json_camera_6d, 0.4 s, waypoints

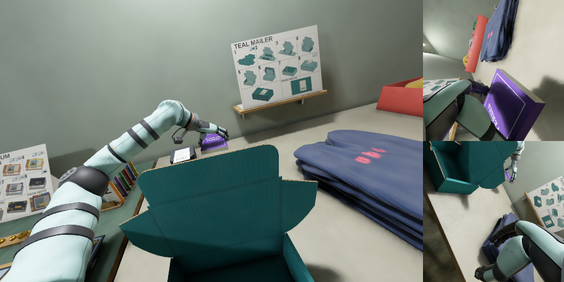R 376 144 67, 36 81 47, -38 -33 86, 48, tips 12 9 105, 18 69 105, 4 69 105. L 10 3 567, 23 60 77, -97 22 11, 81, tips 13 17 100, 17 -94 102, 3 -92 104. Base. Head 34 8. Camera 1203, -20 -88 -43
{"right": {"position": [0.376, 0.144, 0.067], "rotation": [-0.852, 0.488, -0.192, -0.385, -0.334, 0.860], "gripper": 0.048, "thumb": [0.012, 0.009, 0.105], "index": [0.018, 0.069, 0.105], "middle": [0.004, 0.069, 0.105]}, "left": {"position": [0.010, 0.003, 0.567], "rotation": [0.104, 0.769, -0.631, -0.968, 0.224, 0.113], "gripper": 0.081, "thumb": [0.013, 0.017, 0.100], "index": [0.017, -0.094, 0.102], "middle": [0.003, -0.092, 0.104]}, "base": [0.000, 0.000, 0.000], "head": [0.593, 0.146]}

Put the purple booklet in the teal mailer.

{"right": {"position": [0.376, 0.144, 0.067], "rotation": [-0.851, 0.488, -0.191, -0.386, -0.337, 0.858], "gripper": 0.048, "thumb": [0.012, 0.009, 0.105], "index": [0.018, 0.070, 0.105], "middle": [0.004, 0.069, 0.105]}, "left": {"position": [0.010, 0.003, 0.567], "rotation": [0.103, 0.768, -0.633, -0.968, 0.224, 0.114], "gripper": 0.081, "thumb": [0.011, 0.005, 0.103], "index": [0.017, -0.078, 0.107], "middle": [0.003, -0.086, 0.105]}, "base": [-0.004, -0.004, 0.015], "head": [0.593, 0.147]}
